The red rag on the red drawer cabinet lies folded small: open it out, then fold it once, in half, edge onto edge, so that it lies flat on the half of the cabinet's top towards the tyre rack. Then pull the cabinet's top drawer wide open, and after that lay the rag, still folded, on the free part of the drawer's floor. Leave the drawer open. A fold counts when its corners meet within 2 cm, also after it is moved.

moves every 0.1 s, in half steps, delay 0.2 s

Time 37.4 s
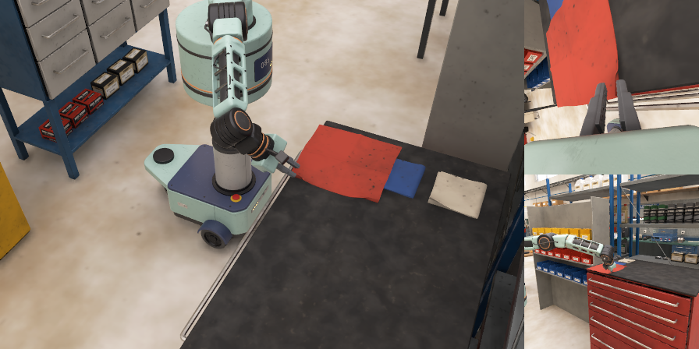C544 R522751506570571508460548422014e475691593

R615490559481496523500
R619492560481496523505
R621494558481496523500
R622492559479496522500
R623494558479496522500
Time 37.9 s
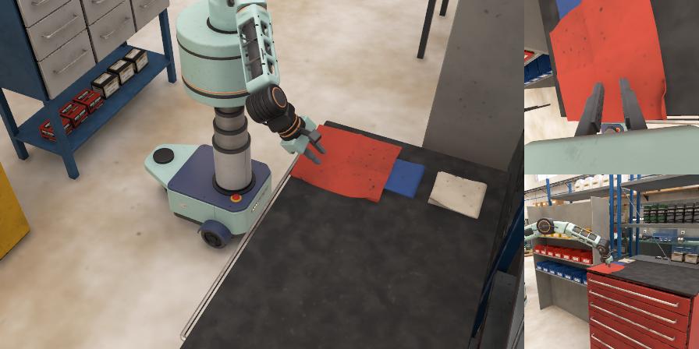C544 R540748515561579501456534417022e488667601

R622492559479496522504
R624492561481496523500
R622492559481496523500
R618494556482496522500
R609492551482496519500
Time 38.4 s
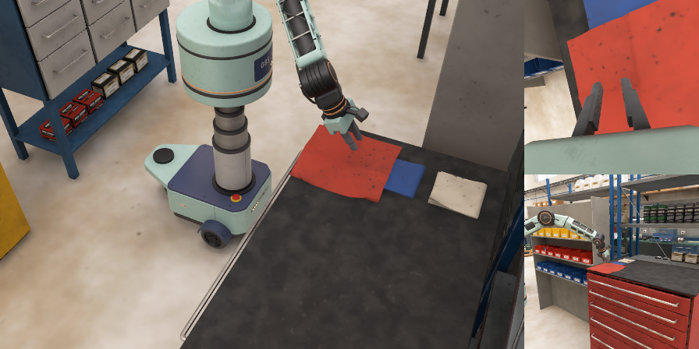C544 R564746525549587492455517412026e506656612

R586494540486496514500
R564496529491498511503
R537496518495498506500
hold
hold
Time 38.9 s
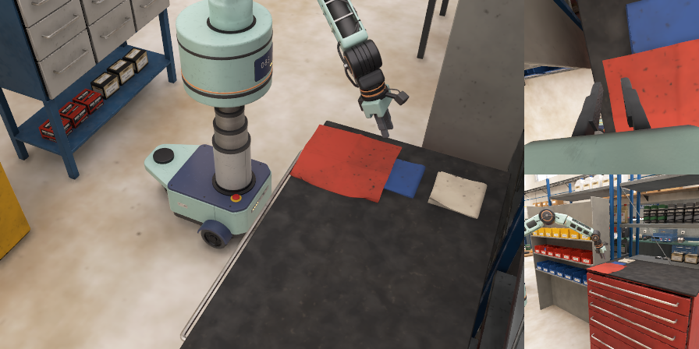C544 R583745534538591483456502410026e521654622

hold
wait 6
R500500503
hold
hold
hold
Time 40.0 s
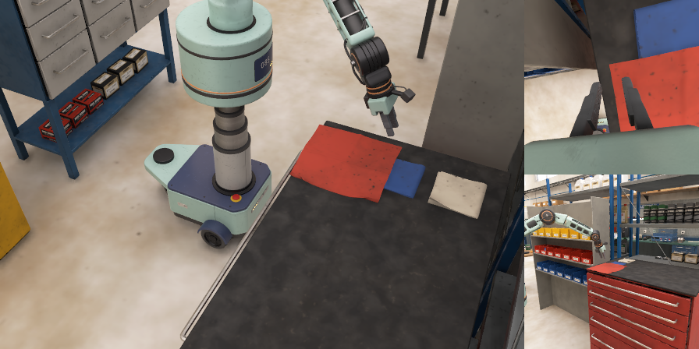C544 R586745536537591483457501410029e523654623

hold
R506520492496500502500
R514540486495500503500
R517552483495500503500
R516552484495500503500
R508546491
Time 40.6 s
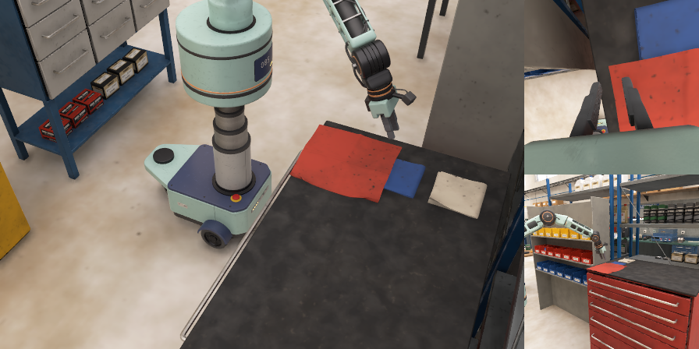C544 R587749535536591481457499410029e524656623

R504538495497500500495
R501530496
R499516494498502499489
R498508493
R499508492500500500492
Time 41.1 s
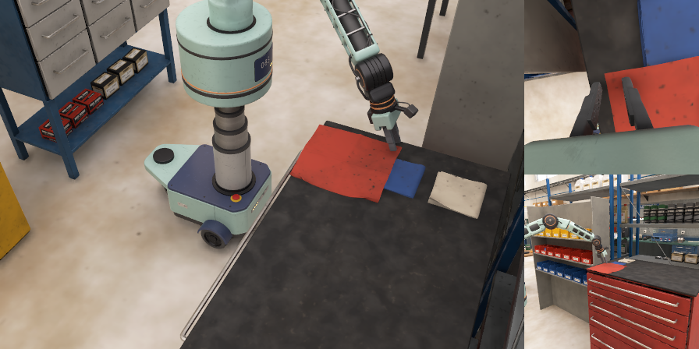C544 R589757533535591480457497410027e526662621

R498506490500500500493
R498504490500500500494
R496504489
R497502487
R496500489
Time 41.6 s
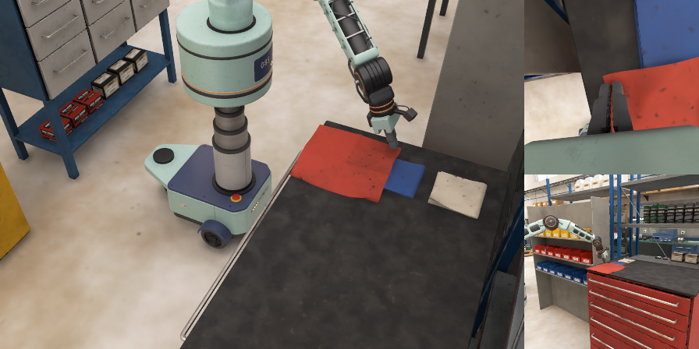C544 R588758531535591479456497410004e526664619

hold
hold
R497500500500500500495
hold
R500500500
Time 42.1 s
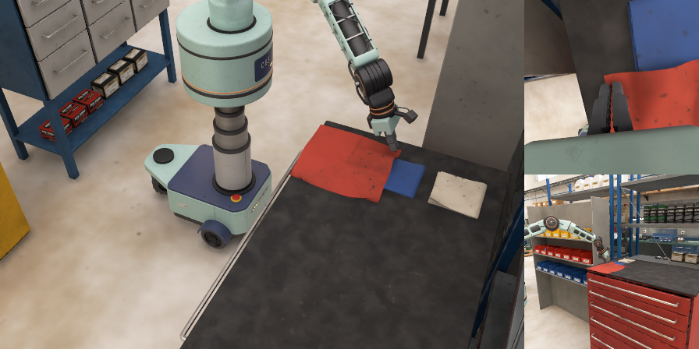C544 R588758530535591479456497410004e526665619

R498500499
R498500499
hold
R500498500
R498488499
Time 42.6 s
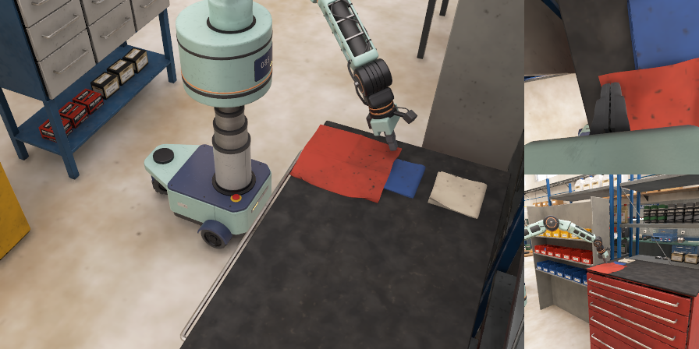C544 R588758530535591479456497410000e526665619

R500480500
R500472497
R500472497
R500478497
hold
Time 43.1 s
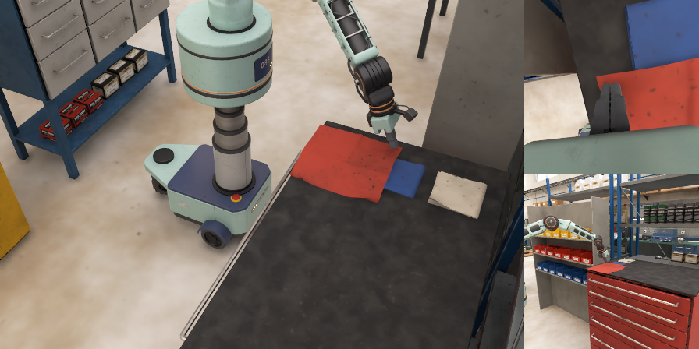C544 R588756529535591479456497410000e526665619

hold
hold
hold
R501496506500500500512
R502496510500500500524
R501496514501500498500
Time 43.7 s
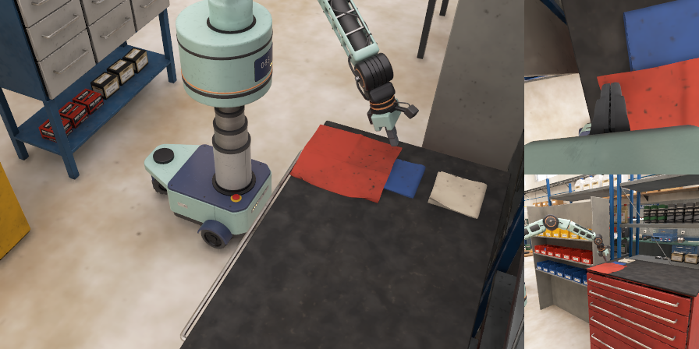C544 R588754529535591479456497410000e525664619

R501498514501500498528e505490509
R500504513
R500510510
R502520507
R503526505
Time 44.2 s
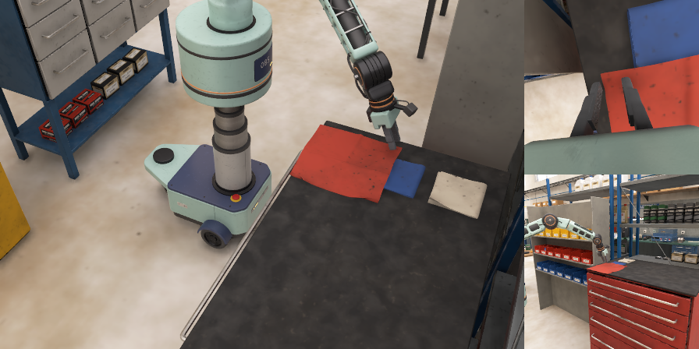C544 R587753531536591480456497410028e526662620

R502520504
hold
R502504501
hold
R497504500
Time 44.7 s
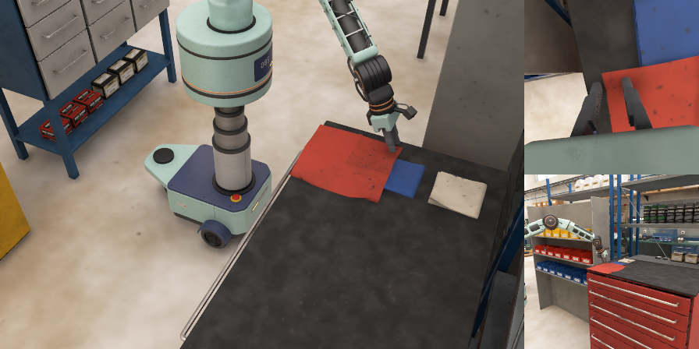C544 R588757532536591480456497410028e526663620

hold
R497504500502500501495
R498504499
R498506496502500501490
R498506493
R499506492501500498488
R498504493
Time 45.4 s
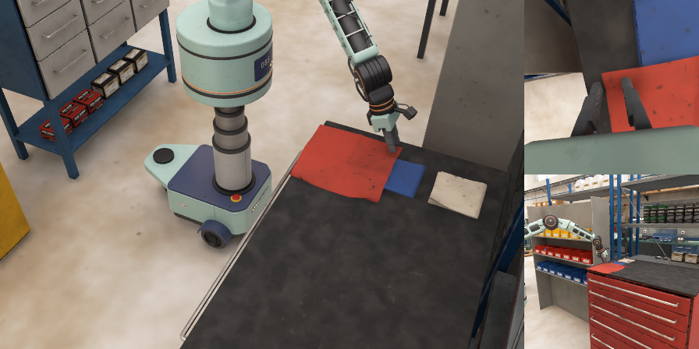C544 R588757531535591480456497410024e527663620

R499502492500500500494
R496502489500500500500
R496502486
hold
hold
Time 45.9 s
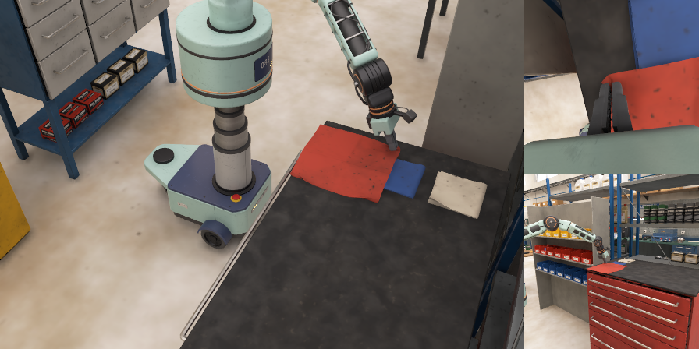C544 R588758530535591480456498410003e526666618

hold
R499498502500500500495
hold
R500500500
R498498499
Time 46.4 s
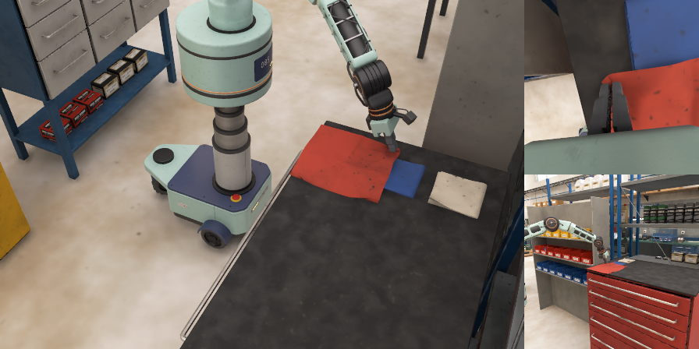C544 R588758529536591480456498410003e526667618

hold
hold
R500498500
R498488499
R500480497
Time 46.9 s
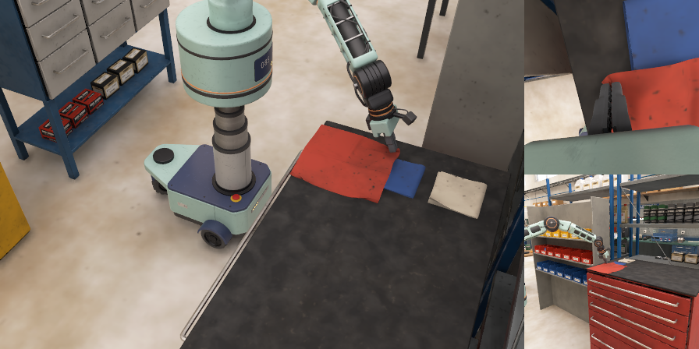C544 R587758528535591480456498410002e526667618

R500472497
R498472496
R500478497
R498488499
hold
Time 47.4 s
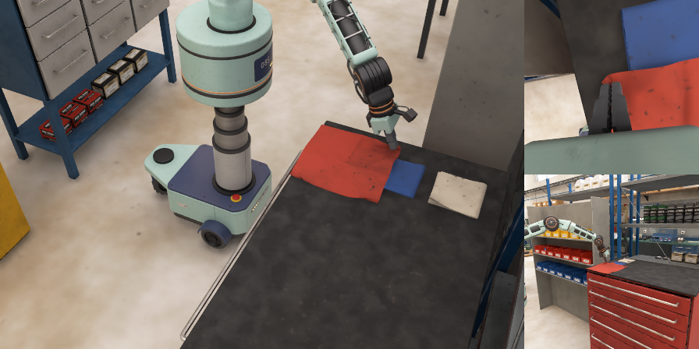C544 R587755528536591480456498410002e525666618

hold
hold
hold
R497476495498500499500
R495454488
R491422477494502498500
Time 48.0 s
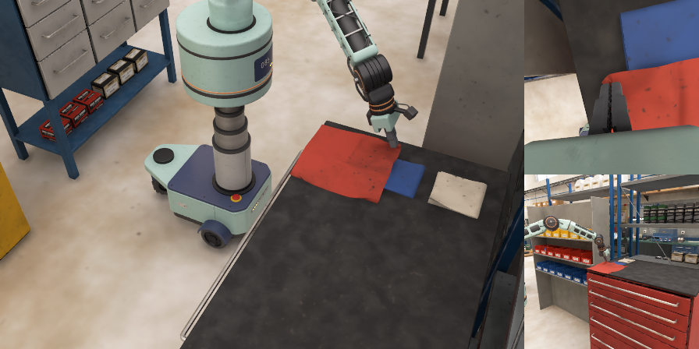C544 R587753528535591480456498410002e525665618

R487404466493504496500
R481396451488506495500
R473400436484508492500
R465412417478510489500
R461430403475512487500
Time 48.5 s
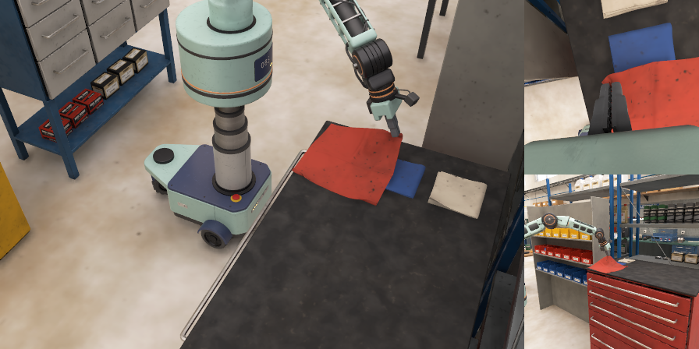C544 R585737521537589474454494412002e522660618

R459454393472514487500
R455482388470514486500
R455510391470514486500
R456534399472512487500
R464558418479508491500
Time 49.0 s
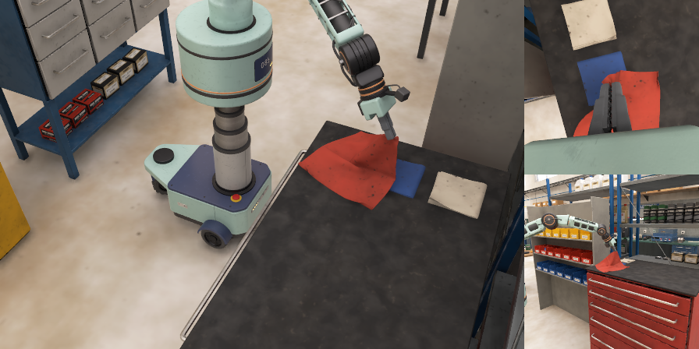C544 R578728503541581458447484417002e517662615

R469570433487506494500
R476582447
R484586456497502497500
R487582463
R489576470
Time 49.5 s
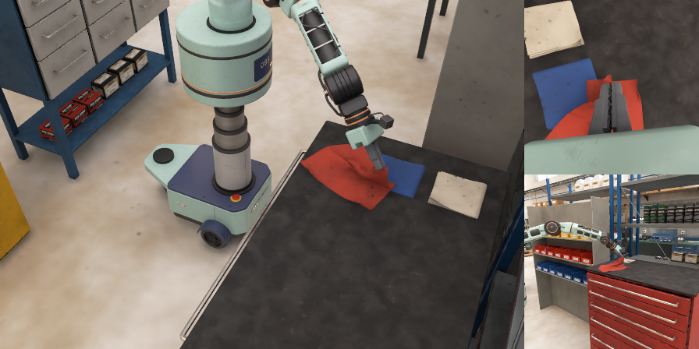C544 R571740488542574448442478422002e512674607

R492568478
R491558485
R492538491
R494520495497500500500
hold
